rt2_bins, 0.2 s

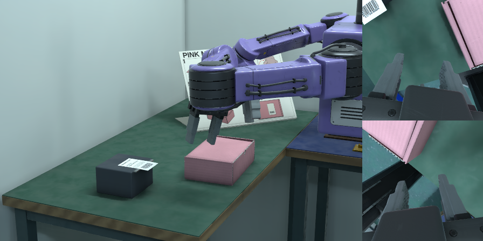R 397 -204 121, -26 37 -89, 57 -68 -45, 47. L 435 134 147, 21 8 -97, -61 -77 -20, 56. Base. Camera -121 1537 632, 38 -88 -28, -92 -40 -1

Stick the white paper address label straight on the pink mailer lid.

0 129 114 128 133 137 110 201 134 135 130 139 116 104 104 128 128 128
